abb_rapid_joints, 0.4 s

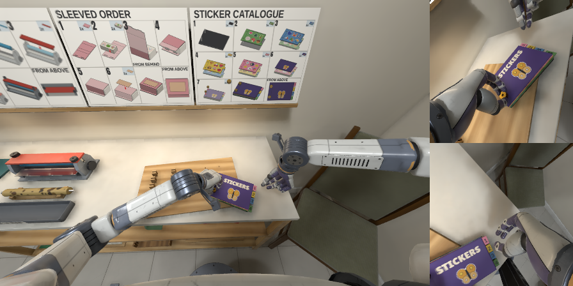R joints 97 60 -121 122 78 -69 146, 415 -231 76, -8 57 -82, 11 -81 -57, 13, tips 15 33 124, 24 61 125, 6 61 125, -10 40 66, -21 39 59. L joints 30 26 -60 122 22 -76 28, 416 -9 46, 4 -1 -100, -74 67 -4, 10, tips 15 -36 123, 24 -61 124, 6 -61 124, -10 -43 56, -22 -42 51. Torso joints 729. Base. Head -3 45. Camera 130 -3 622, 70 -3 -71, -4 -100 0
T_ROB_R: MoveAbsJ [97.1,60.4,-120.7,122.1,78.3,-69.2,145.8], vmax, fine, tool0;
T_ROB_R: g_MoveTo 13.1;
T_ROB_R: Set_thumb [15.2,32.9,124.2];
T_ROB_R: Set_index [24.0,61.1,125.3];
T_ROB_R: Set_middle [6.4,61.0,125.3];
T_ROB_R: Set_ring [-9.7,40.1,65.9];
T_ROB_R: Set_little [-21.4,38.9,59.4];
T_ROB_L: MoveAbsJ [30.0,26.5,-60.2,121.8,22.4,-75.5,28.3], vmax, fine, tool0;
T_ROB_L: g_MoveTo 10.5;
T_ROB_L: Set_thumb [15.4,-35.6,122.8];
T_ROB_L: Set_index [24.2,-61.0,124.3];
T_ROB_L: Set_middle [6.0,-61.0,124.0];
T_ROB_L: Set_ring [-10.2,-43.1,56.0];
T_ROB_L: Set_little [-22.0,-41.7,51.2];
Set_torso [728.9];
Set_base [0.0,0.0,0.0];
Set_head [-2.5,45.5];

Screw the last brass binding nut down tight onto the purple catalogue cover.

T_ROB_R: g_MoveTo 12.9;
T_ROB_R: Set_thumb [15.2,33.0,124.2];
T_ROB_R: Set_index [23.9,61.7,125.7];
T_ROB_R: Set_middle [6.3,61.6,125.1];
T_ROB_R: Set_ring [-9.8,40.1,66.1];
T_ROB_R: Set_little [-21.2,38.9,59.5];
T_ROB_L: MoveAbsJ [45.5,31.4,-66.3,107.4,72.1,-62.8,-29.2], vmax, fine, tool0;
T_ROB_L: g_MoveTo 0.0;
T_ROB_L: Set_thumb [16.4,-58.4,112.9];
T_ROB_L: Set_index [21.7,-49.4,120.2];
T_ROB_L: Set_middle [6.0,-49.0,118.0];
T_ROB_L: Set_ring [-10.7,-42.8,55.4];
T_ROB_L: Set_little [-21.4,-41.3,51.6];
Set_base [0.0,0.1,0.0];
